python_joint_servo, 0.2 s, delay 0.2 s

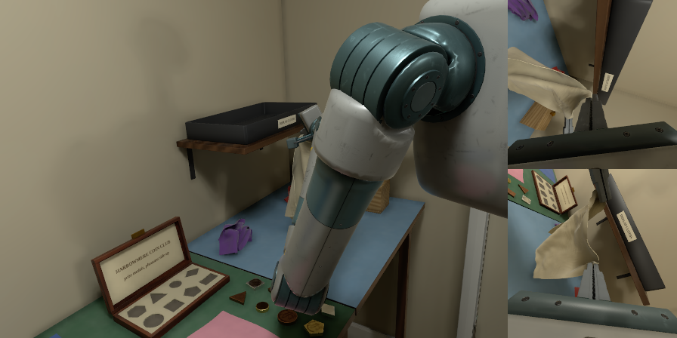R joints 18 42 -18 115 72 -45 -75, 645 -193 274, 62 71 -34, 63 -19 75, 2. L joints 22 6 -40 134 -10 -75 136, 605 -24 358, 90 -37 -22, 34 29 90, 2. Torso joints 815. Base. Camera -258 605 589, 85 -44 -30, -48 -87 -8
right.servo_j([0.311, 0.742, -0.307, 2.013, 1.253, -0.793, -1.303])
right.gripper.move(0.002)
left.servo_j([0.378, 0.097, -0.692, 2.343, -0.169, -1.303, 2.380])
left.gripper.move(0.002)
torso.move(0.815)
base.move(0.000, 0.000, 0.000)

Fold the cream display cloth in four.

right.servo_j([0.403, 0.742, -0.341, 2.064, 1.065, -0.856, -1.286])
right.gripper.move(0.000)
left.servo_j([0.365, 0.170, -0.657, 2.404, -0.081, -1.345, 2.393])
left.gripper.move(0.005)
